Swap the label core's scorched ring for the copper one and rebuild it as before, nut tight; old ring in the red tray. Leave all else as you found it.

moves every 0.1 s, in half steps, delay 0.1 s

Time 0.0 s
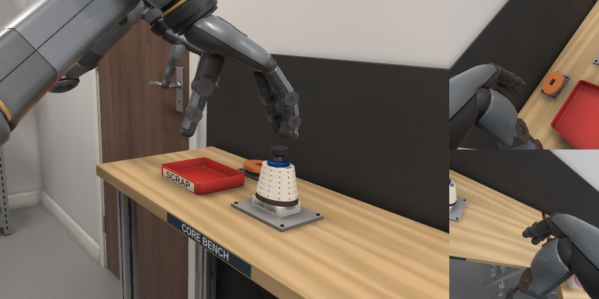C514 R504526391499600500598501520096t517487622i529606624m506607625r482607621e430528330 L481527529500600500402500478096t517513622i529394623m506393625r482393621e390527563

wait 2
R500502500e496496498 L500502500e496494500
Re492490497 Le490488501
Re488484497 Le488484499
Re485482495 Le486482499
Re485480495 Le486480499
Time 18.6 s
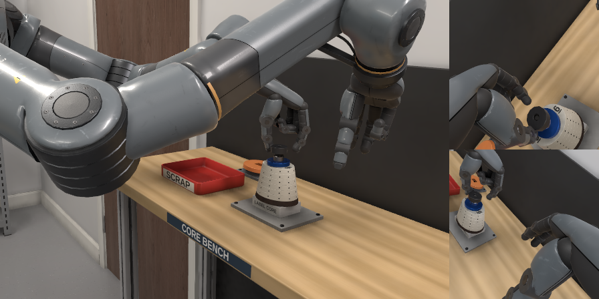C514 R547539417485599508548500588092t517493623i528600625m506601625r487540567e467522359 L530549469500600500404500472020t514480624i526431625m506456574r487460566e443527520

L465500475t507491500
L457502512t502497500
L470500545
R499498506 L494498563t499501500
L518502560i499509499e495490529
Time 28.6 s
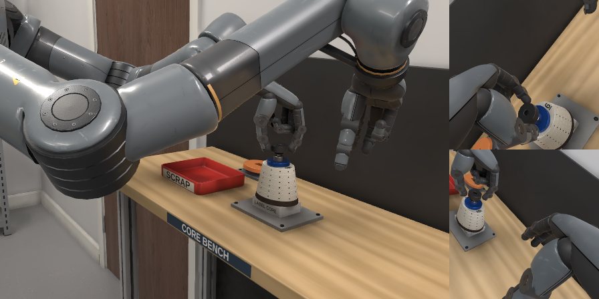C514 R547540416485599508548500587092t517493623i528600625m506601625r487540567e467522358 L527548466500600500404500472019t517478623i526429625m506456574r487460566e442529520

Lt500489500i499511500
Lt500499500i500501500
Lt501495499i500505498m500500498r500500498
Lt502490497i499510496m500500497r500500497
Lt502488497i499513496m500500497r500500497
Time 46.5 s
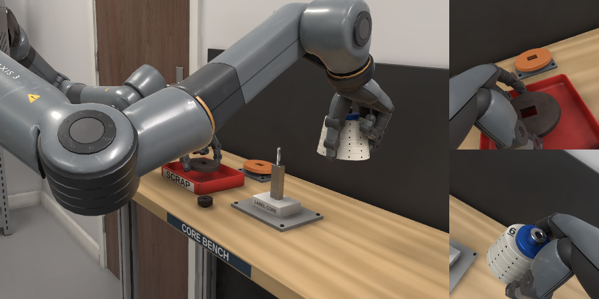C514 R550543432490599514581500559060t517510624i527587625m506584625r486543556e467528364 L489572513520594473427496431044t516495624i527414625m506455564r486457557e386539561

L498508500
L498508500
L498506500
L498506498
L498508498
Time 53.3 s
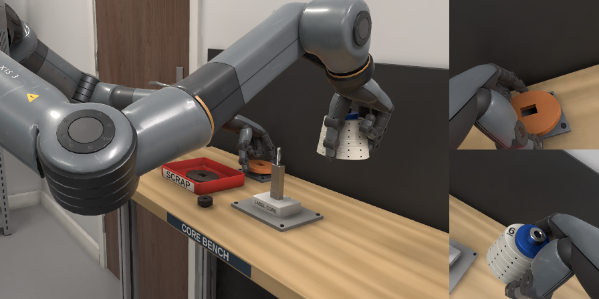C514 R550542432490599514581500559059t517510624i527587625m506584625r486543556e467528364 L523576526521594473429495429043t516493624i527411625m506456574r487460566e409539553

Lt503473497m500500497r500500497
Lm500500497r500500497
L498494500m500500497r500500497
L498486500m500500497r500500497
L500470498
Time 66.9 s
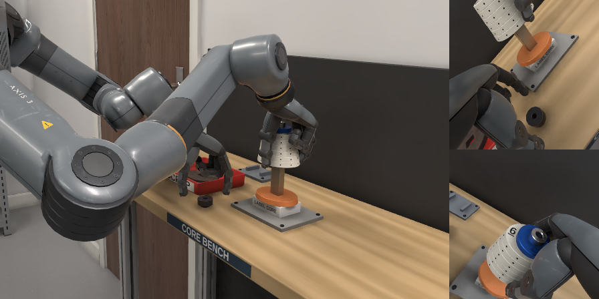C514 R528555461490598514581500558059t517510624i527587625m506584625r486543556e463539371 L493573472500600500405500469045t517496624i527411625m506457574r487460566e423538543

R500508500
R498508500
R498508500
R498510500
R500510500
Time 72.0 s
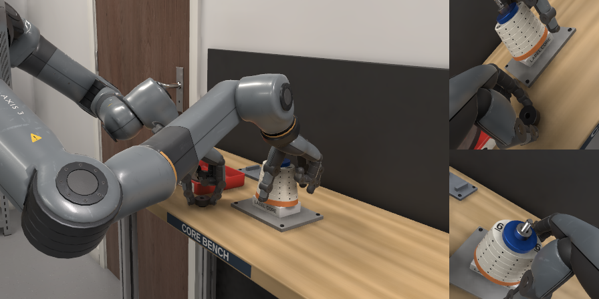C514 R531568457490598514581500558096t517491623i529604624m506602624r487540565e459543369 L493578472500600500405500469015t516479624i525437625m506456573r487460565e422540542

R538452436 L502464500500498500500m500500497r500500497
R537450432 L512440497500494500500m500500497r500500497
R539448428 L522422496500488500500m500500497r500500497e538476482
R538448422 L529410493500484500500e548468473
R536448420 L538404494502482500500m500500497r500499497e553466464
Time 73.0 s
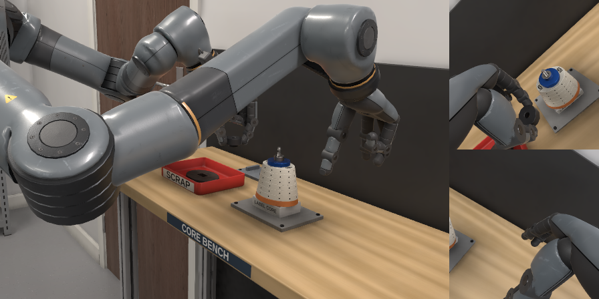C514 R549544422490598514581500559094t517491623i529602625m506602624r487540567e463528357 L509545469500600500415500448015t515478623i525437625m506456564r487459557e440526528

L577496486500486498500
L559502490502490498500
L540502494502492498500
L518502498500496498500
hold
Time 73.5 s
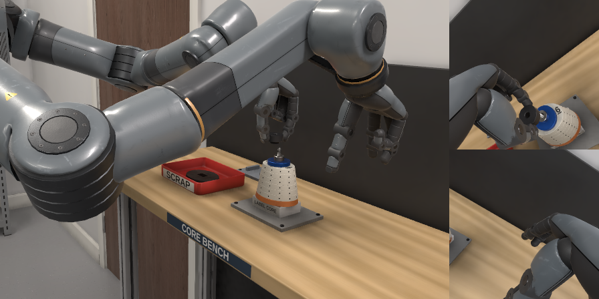C514 R551543420490599514581500559094t517491623i529602625m506602624r487540567e464527357 L526543466499600500422499438015t516478623i525437625m506455563r487458557e448519515

hold
L500500500500500498500
hold
hold
hold
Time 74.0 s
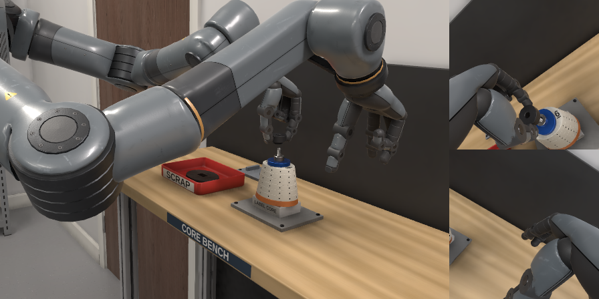C514 R551543420490599514581500559094t517491623i529602625m506602624r487540567e464527357 L527543466500600500422500437015t516478623i525437625m506455563r487458557e448519515

R500502500 L500502500
hold
L500500498
hold
hold
L500500502
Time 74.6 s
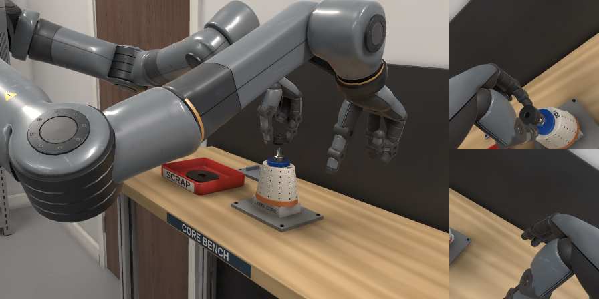C514 R551543420490599514581500559094t517491623i529602625m506602624r487540567e464527357 L527543465500600500422500437015t516478623i525437625m506455563r487458557e448519515

L504504504
L506508503
L504510500
L500510500
L498510500
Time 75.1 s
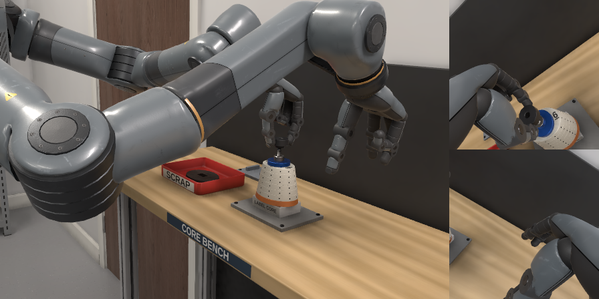C514 R551543420490599514581500559094t517491623i529602625m506602624r487540567e464527357 L528545466500600500422500437015t516478623i525437625m506455563r487458557e448519514

L500510500
L500510500
L500510500
L500510500
L500508500
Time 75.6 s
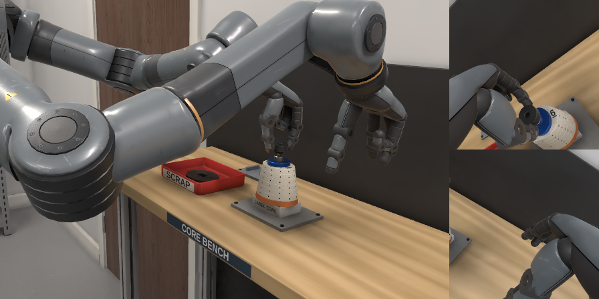C514 R551543420490599514581500559094t517491623i529602625m506602624r487540567e464527357 L528547466500600500422500437015t516478623i525437625m506455563r487458557e448521515

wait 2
Lt504485497i499515495r500499500
Lt501495500i499505499r500499500
Lt500501500i500499500r500501500
Lt500501500i500499500r500501500
Lt500501500i500498500
Lt500502500i500498500
Lt500503500i500497500
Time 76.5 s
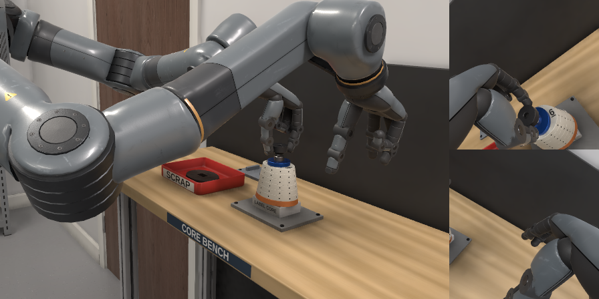C514 R551543420490599514581500559094t517491623i529602625m506602624r487540567e464527357 L528548466500600500422500437019t515481624i525435625m506455563r487458557e447521515

Lt501503500
Lt501500500i500495500m500501504r500501503
Lt501497500m500500506r500501505
L496500502t501495500m500500506r500500506
L487498513m500500506r500501506
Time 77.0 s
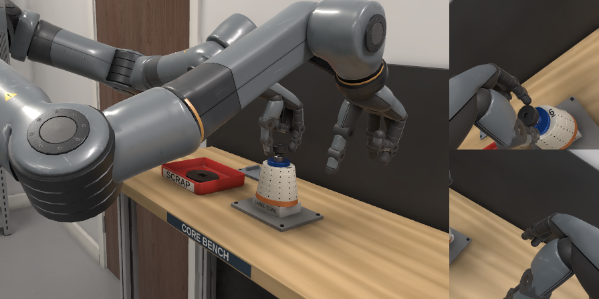C514 R551543420490599514581500559094t517491623i529602625m506602624r487540567e463527357 L528548466500600500422500437022t516481624i526429625m506456568r487459561e447521515

L476496523m500500505e491502531
R498498500 L472496505e494502519
L477498476m500500502r500500501
L503498453r500500501
L529500447i500505499e521472454
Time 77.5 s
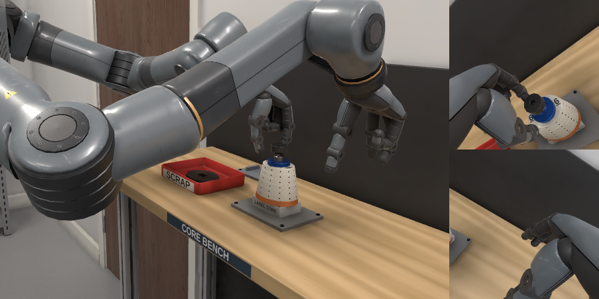C514 R550543420490599514581500559094t517491623i529602625m506602624r487540567e463527357 L523548466501600500423501437022t517478624i526423626m506456574r487460566e446522518

L543500467i499509499e521460468
R499500494 L541498504i499509498e511468493
R498498500 L520498540i500501500
R499498506 L494500561
L469500549
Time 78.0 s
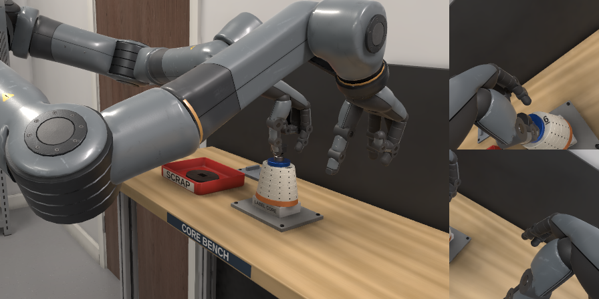C514 R550543419490598514581500559094t517491623i529602625m506602624r487540567e463527356 L531548464500600500422500438021t519481624i526431625m506456574r487460566e449516513

R500500504 L455500533t496493499i500499500
L461500496t498492499
R500500502 L478500462t499497500
L506500445t501500500
R499500494 L531500445
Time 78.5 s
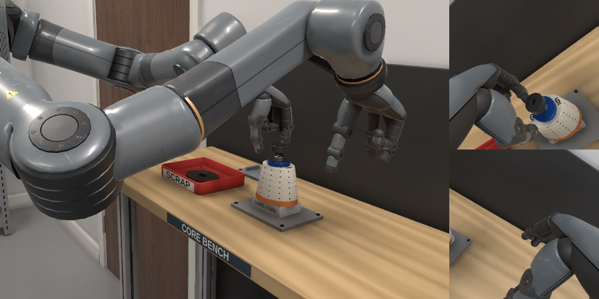C514 R551543421490599514581500559094t517491623i529602625m506602624r487540567e464527357 L523548466501600500423501437020t516477624i526424626m506456574r487460566e446520520

L543500467i499508499e518474458
R499500494 L540500502i499508499
L520498538i500502500
L494500557i500499500
R499500506 L467500552t499500500
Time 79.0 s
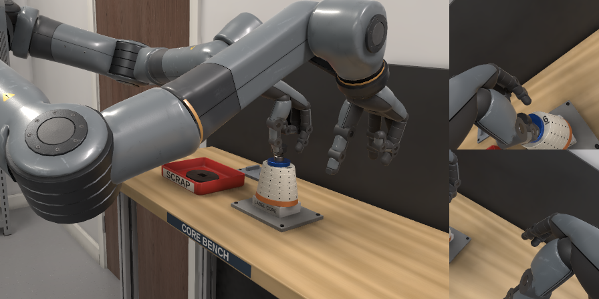C514 R551543419490598514581500559094t517491623i529602625m506602624r487540567e463527356 L531548464500600500422500438021t520481624i526431625m506456574r487460566e449516513

L455500535t496494499
R501500506 L462500498t497492499
L478502462t499497500
L506500443t500499500
R499500494 L531500445t501501500
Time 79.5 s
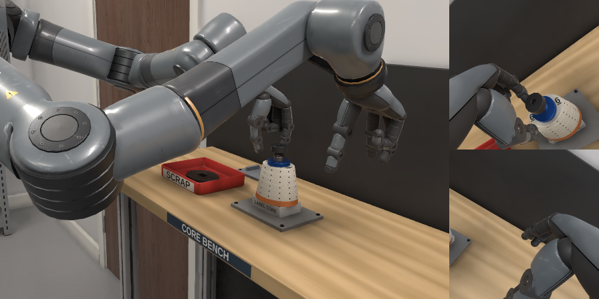C514 R551543421490599514581500559094t517491623i529602625m506602624r487540567e464527357 L523548466501600500423501437020t516477623i526424625m506456574r487460566e446520520

L541500468i499508499e516474462
R499500494 L541500504i499508499
L520498538i500502500
R499498506 L494500559i500499500
L469500551
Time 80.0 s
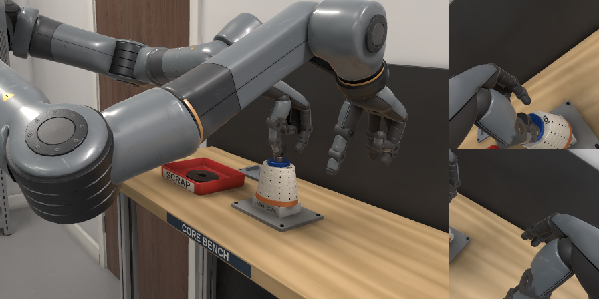C514 R551543419490598514581500559094t517491623i529602625m506602624r487540567e463527357 L531548464500600500422500438021t519481624i526430625m506456574r487460566e449516513

L455500533t496494499
R500500504 L459500496t497491499
L476500464t499497500
L506502445
L533500444t501501500
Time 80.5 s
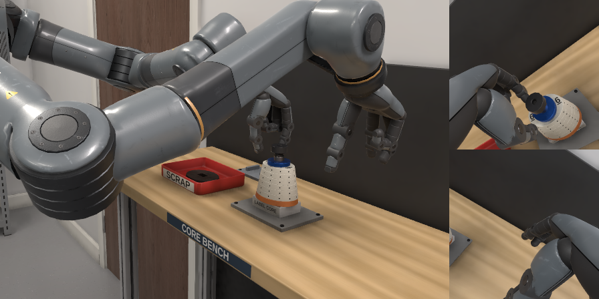C514 R551543421490599514581500559094t517491623i529602625m506602624r487540567e464527357 L523548467501600500423501437020t516477623i526424625m506456574r487460566e446520520

L543500467t501501500i499508499
R499500492 L540500502i499508499e509480485
L520500538i500502500e498490522
R498498504 L494500559
R499498508 L467500550i500499500
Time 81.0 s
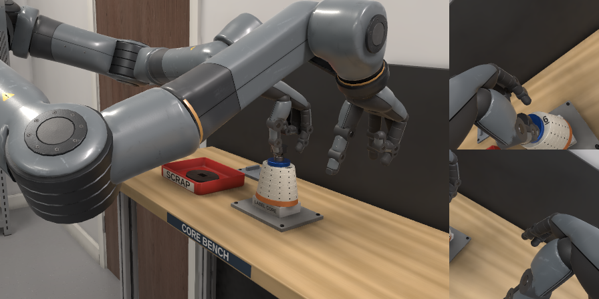C514 R551543419490598514581500559094t517491623i529602625m506602624r487540567e463527356 L531548464500600500422500438021t519481624i526430624m506456574r487460566e449516513

L453500535i500499500
R501500506 L462500498t497492499
L478500462t499497500
L506500443t500499500
R499502492 L533500444t501501500i500502500
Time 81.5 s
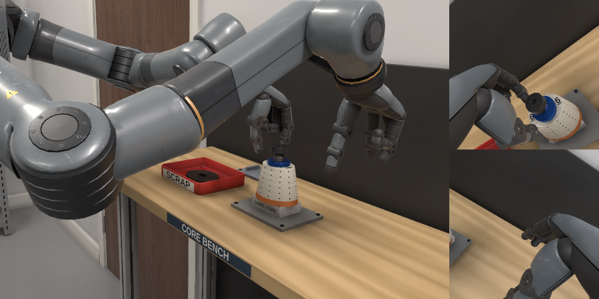C514 R551543421490599514581500559094t517491623i529602625m506602624r487540567e464527357 L523548466501600500423501437020t516477623i526424625m506456574r487460566e446520520

L543502467i499508499
R499500494 L540500502i499508499
L518498538i500502500e498492522
L494500559i500499500
R499498506 L467500550
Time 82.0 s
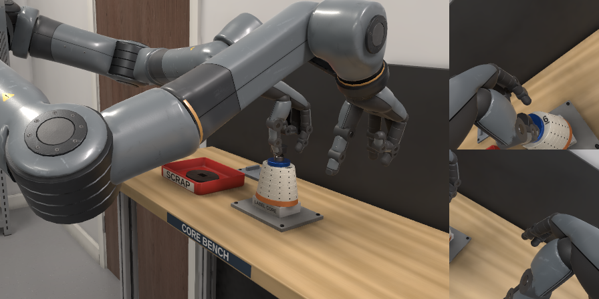C514 R551544419490598514581500559094t517491623i529602625m506602624r487540567e463527356 L531548464500600500422500438021t519481624i526431625m506456574r487460566e449516513

L453502535t496494500
R501500506 L462502498t497492500
L478500462t499497500
L506498443t501500500
R499500494 L533500444t501501500i500502500
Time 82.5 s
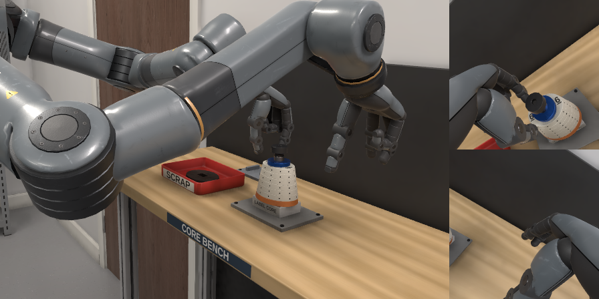C514 R551543421490599514581500559094t517491623i529602625m506602624r487540567e464527357 L523548467501600500423501437020t516477624i526424625m506456574r487460566e446520520

L543500467i499508500
R499500494 L540500502i499508500
L520498538i500502500e498490522
R498498504 L494500559
R499498506 L467500552i500499500
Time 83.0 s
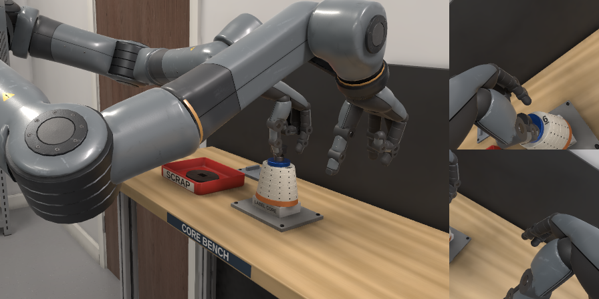C514 R551543419490598514581500559094t517491623i529602625m506602624r487540567e463527357 L531548464500600500422500438021t519481624i526431625m506456574r487460566e449516513

L453502533t496493499i500499500
R501500506 L461502496t497492499
L478500462t499497500
L506500445t501500500
R499500494 L533498444t501501500
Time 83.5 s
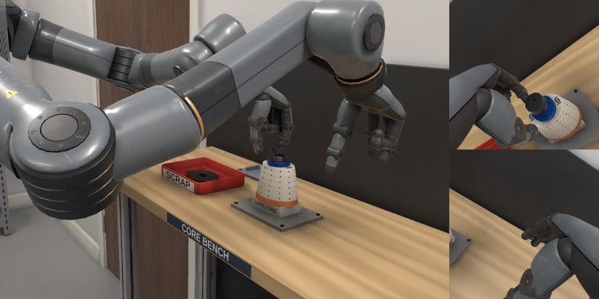C514 R551543421490599514581500559094t517491623i529602625m506602624r487540567e464527357 L523548466501600500423501437020t516477624i526424626m506456574r487460566e446520520

L543500467i499508499
R499500492 L540500502i499508499
L520500538i500501500e498492522
R498498504 L494500557
R499498508 L470500545
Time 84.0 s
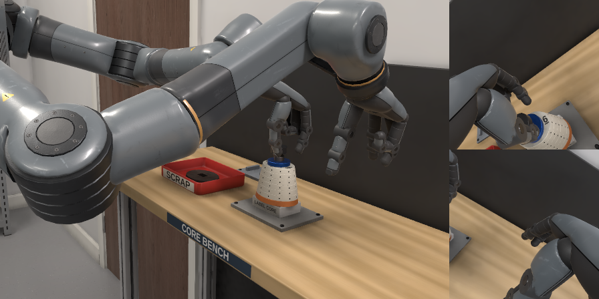C514 R551544419490598514581500559094t517491623i529602625m506602624r487540567e463527356 L531548463500600500422500437018t517479624i526431625m506456574r487460566e449516513

L462500526t496493499
R501500506 L482500498t497492499
L504500476t499497500
L509500473t501500500
R499500494 L505500485
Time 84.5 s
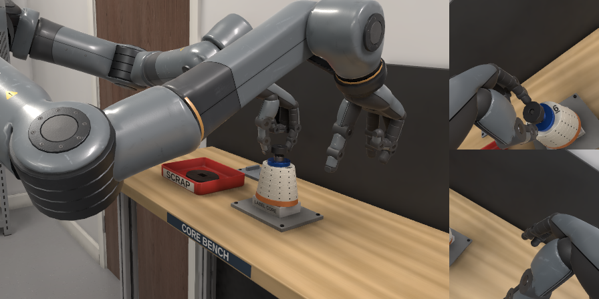C514 R551543420490599514581500559094t517491623i529602625m506602624r487540567e464527357 L527548466500600500422500437018t516477623i526430625m506456574r487460566e447519518

hold
hold
R500500502
hold
L495500507
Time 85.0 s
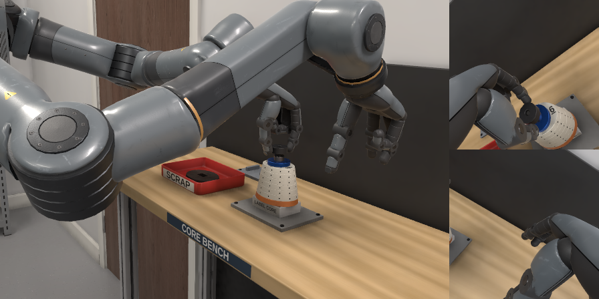C514 R551543420490599514581500559094t517491623i529602625m506602624r487540567e463527357 L527548466500600500422500437018t517478623i526430625m506456574r487460566e448518517

L486500524
L480500520
L477498492
L490500463
L517500448e518482456
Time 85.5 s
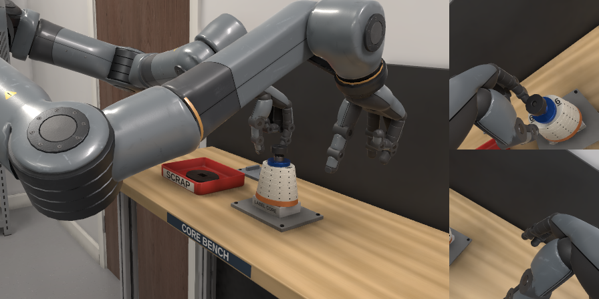C514 R551543420490599514581500559094t517491623i529602625m506602624r487540567e463527357 L523548467500600500422500437020t517478623i526426626m506456574r487460566e446520520

L538500456
R499500494 L545500483i499510498
L532498523i500504499
R498498504 L505498554i500501500
L480500556i500499500
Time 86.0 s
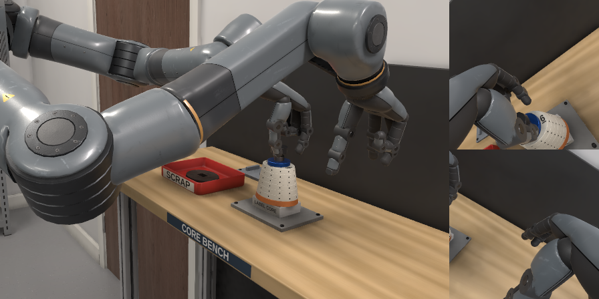C514 R551543419490598514581500559094t517491623i529602625m506602624r487540567e463527357 L531548463500600500422500438019t518479623i526431624m506456574r487460566e450516512

L458502544t497497500
R500500504 L458502518t496491499i500499500
L468500479
L491500451t500499500e511492471
R499500494 L520498442
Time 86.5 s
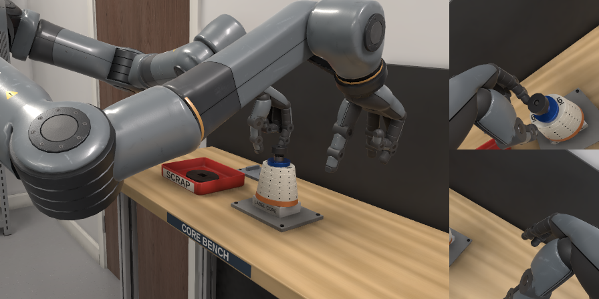C514 R551543420490599514581500559094t517491623i529602625m506602624r487540567e464527357 L523548469501600500422500437018t516477623i526430625m506456574r487460566e446520521

L540500454
R499500494 L545500483i499509499
L532498521
L505500552i500501500
R499498506 L480500558i500499500
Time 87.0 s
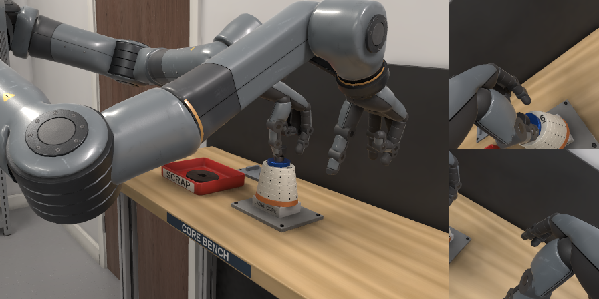C514 R551543419490598514581500559094t517491623i529602625m506602624r487540567e463527357 L531548463500600500422500438019t517479624i526431625m506456575r487460566e450516512

L458502546
R501500506 L455502517t497491499
L468502477e498504500
L493500452t500499500
R499500494 L520498442
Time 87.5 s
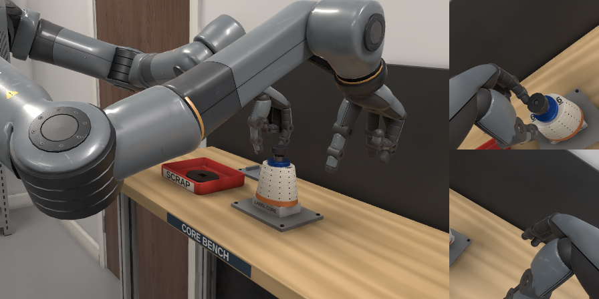C514 R551543421490599514581500559094t517491623i529602625m506602624r487540567e464527357 L523549467501600500422501437019t516477623i526428625m506456574r487460566e446520521

L537500452
R499500494 L545500483i499508500
R498500496 L532498523
L505500552i500501500
R499498506 L480500558
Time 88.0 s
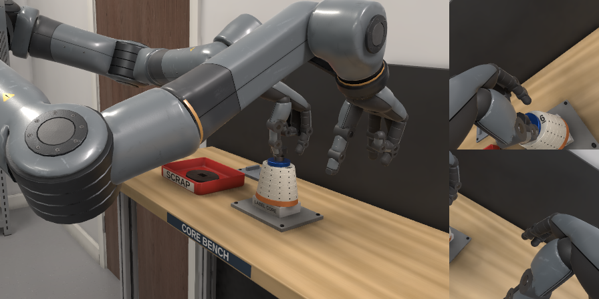C514 R550544419490598514581500559094t517491623i529602625m506602624r487540567e463527357 L531548463500600500422500437019t517479624i526430625m506456574r487460566e449516512

L458502546i500499500e482514556
R501500506 L458502518t497492499
L468502477t499495499
L491500451t500499500
R499500494 L520500442
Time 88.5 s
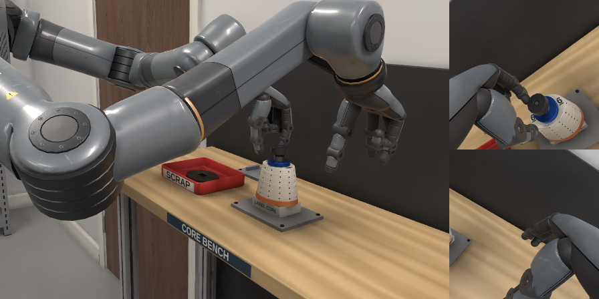C514 R551543421490599514581500559094t517491623i529602625m506602624r487540567e464527357 L523549467501600500422500437019t516477623i526427625m506456574r487460566e446520521

L538500454
R499500494 L543500484i499509499
L532498523i499504499
L507500552i500501500
R499498506 L480500558i500499500e484510556
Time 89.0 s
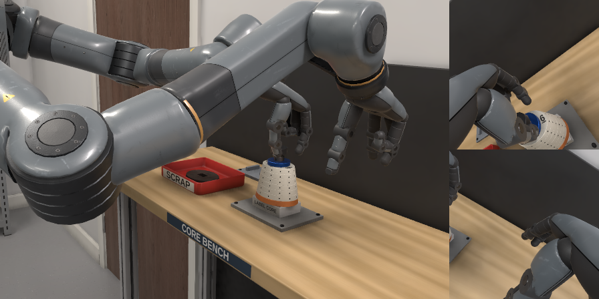C514 R550543419490598514581500559094t517491623i529602625m506602624r487540567e463527357 L531548463500600500422500437019t517479624i526431625m506456575r487460566e449516512

L458502546e480514556
R501500506 L456502519t496491499
L466502479
L491500451t500499500
R499500494 L520500440
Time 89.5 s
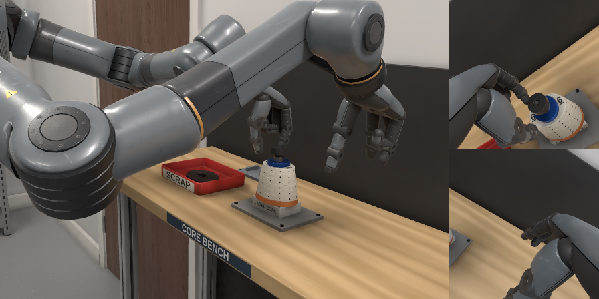C514 R551543421490599514581500559094t517491623i529602625m506602624r487540567e463527357 L523549468501600500422500437019t516477624i526428625m506456574r487460566e446520521

R499500494 L539500452
R499500492 L545500483i499509499
L530498523i500504500
L507498552i500501500
R499498508 L480500558i500499500e486506558
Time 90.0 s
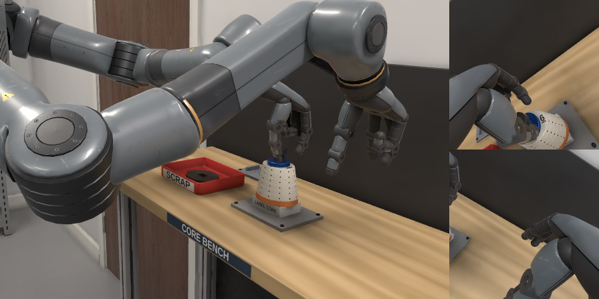C514 R550543419490598514581500559094t517491623i529602625m506602624r487540567e463527356 L531549463500600500422500437019t517479624i526430625m506456575r487460566e449517512

L458502546e482514556
R501500506 L456502521t496492499e485516534
L466500479e498510498
L491500451t500499500e511498467
R499500494 L520500440e519486446
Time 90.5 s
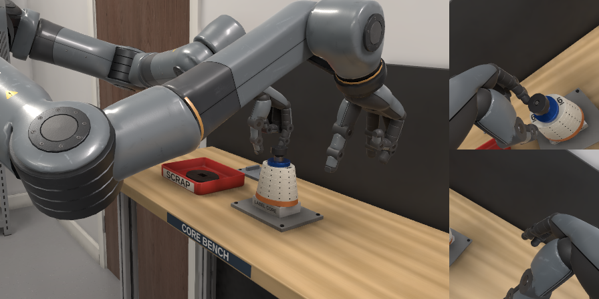C514 R551543421490599514581500559094t517491623i529602625m506602624r487540567e464527357 L523549467501600500422500437019t516478624i526428625m506456574r487460566e446520521

L539500452
R499500492 L544500481i499509499
R499500494 L532498521500502500500
L507498552i500501500
R499498508 L480500558i500499500
